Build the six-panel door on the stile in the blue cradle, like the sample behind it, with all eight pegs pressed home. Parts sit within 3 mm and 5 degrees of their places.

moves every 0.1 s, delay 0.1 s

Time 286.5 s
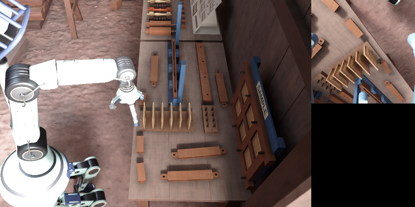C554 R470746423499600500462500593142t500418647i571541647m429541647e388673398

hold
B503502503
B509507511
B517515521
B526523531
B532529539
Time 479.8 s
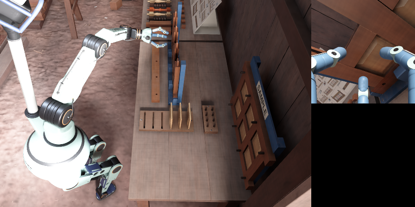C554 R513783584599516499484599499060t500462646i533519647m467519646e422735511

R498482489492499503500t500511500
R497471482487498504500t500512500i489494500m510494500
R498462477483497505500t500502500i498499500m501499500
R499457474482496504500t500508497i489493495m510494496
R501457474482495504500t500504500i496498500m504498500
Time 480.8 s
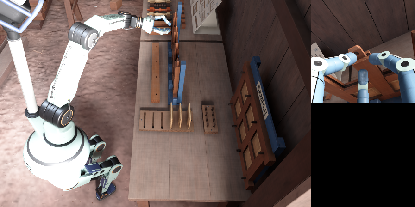C554 R516745562597525505482581444015t500483644i512507643m486508643e419699488

R525466476484490497500t500494503
R528471475483490497500
R531476473483491497500
R533482471484491498500
R535487468484491498500
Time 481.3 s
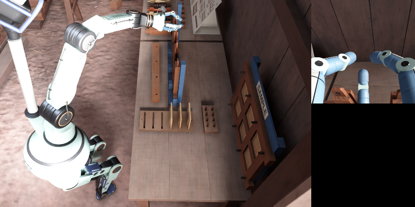C554 R531729549596523515498560420027t500479647i519510647m482511646e420689474

R536492465483491498500
R536498461483491499500
R534502458484491500500
R533504455483490500500
R530508453483490501500
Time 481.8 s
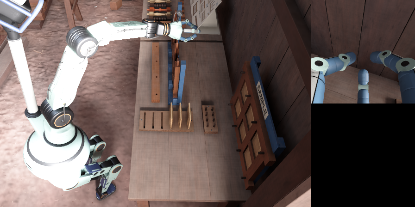C554 R550727528593527524514532406027t500479647i519510647m482511646e424687464

R527510452484490501500
R522512452485490502500
R518514452485489503500
R513516452485488503500
R509517454486488503500
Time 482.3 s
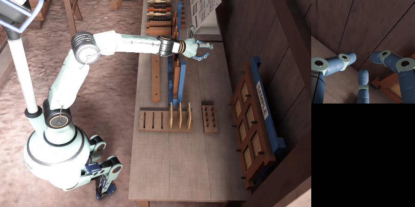C554 R563734502586538533534505406027t500479647i519510647m482511646e429686455

R503518457487487504500
R498519461487487504500
R494520465487487505500
R490521469487487506500
R486521474488486507500
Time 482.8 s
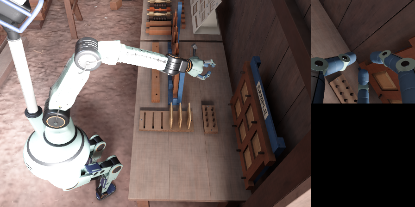C554 R563744481574554541556486418027t500479647i519510647m482511646e433686446

R484521479489486507500
R482521483488487507500
R480521486488487508500
R478520489488487508500
R477520490488487509500
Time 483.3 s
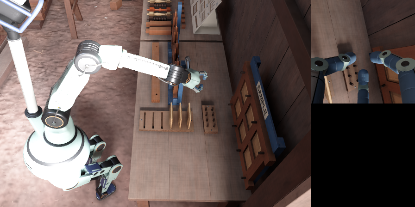C554 R552756471554571544577479440027t500479647i519510647m482511646e434686442

R476520491488487509500
R476520491488487509500
R476518491488488509500
R477517491487489509500
R477516491487489509500
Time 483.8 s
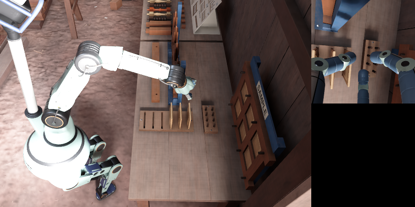C554 R538767465532587536592481465027t500479647i519510647m482511646e435686442

R478516491487489509500
R479515490486489509500
R480513489485490508500
R481513489485490508500
R483514490485491507500
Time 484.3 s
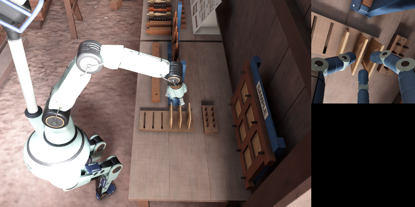C554 R526775459512598516599489488027t500479647i519510647m482511646e435687444

R487518492487492505500
R491520495490494503500
R495520497495497502500
R498518499
R500510499
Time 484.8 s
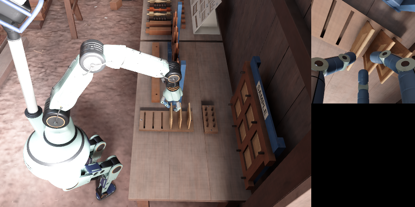C554 R520785455504600500600496500027t500479647i519510647m482511646e437689446

hold
hold
R501505499500501501500
R501511497499501501500
R501515498
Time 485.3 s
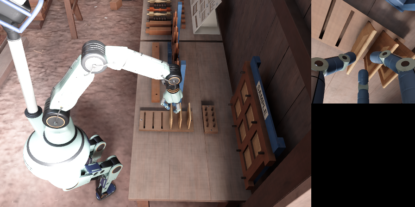C554 R521788455504600500600496499027t500479647i519510647m482511646e439690447

R500516500
R500514500
R500509500
R500504500
hold
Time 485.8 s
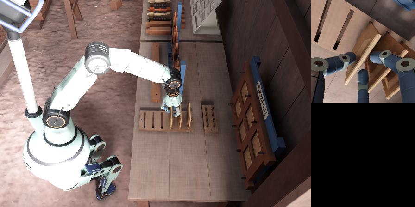C554 R521795454503600499600497499027t500479647i519510647m482511646e441692447

hold
Rt500511500i491495500m509494500
Rt500508497i490495495m508495496
Rt500504500i496498500m503498500
Rt500501500i496498500m503498500
Rt500498501i503502502m500499502
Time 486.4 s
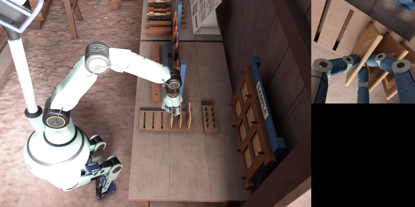C554 R521795454504600499600496499013t500485647i512507647m487507646e441692447

Rm502498501
Rt500506497i493495496m506496496
Rt500519490i477487485m520489486
Rt500529482i467480472m530483473
Rt500529480i470481471m529482472
Rt500528481i472482473m528482474
hold
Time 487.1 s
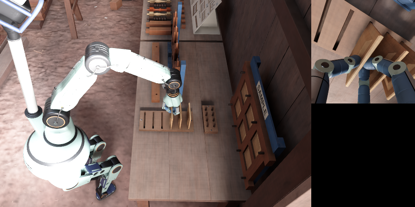C554 R521795454503600499600497500002t500488645i505505643m494505643e441692447

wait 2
R500489500m527482474
R499476500
R493465499
R485460498
R475460497
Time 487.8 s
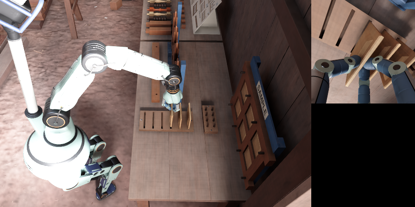C554 R520786454504600499600496500002t500488645i505506643m495505643e438689446

R468464496
R466466496
R468466497
R468465497
R468464496
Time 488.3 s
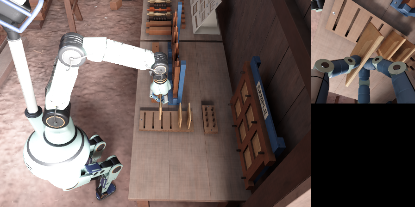C554 R504766452504600499600496500002t500488645i505506643m495505643e418678444

R467465496500501500500
R468467496
R471470497
R476475497
R482482498500500500500
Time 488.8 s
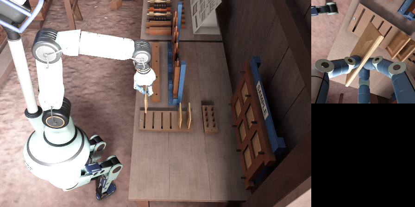C554 R487748450505600500600495499002t500488645i505506643m494505643e398672442

R488488499
hold
R499498500
hold
hold
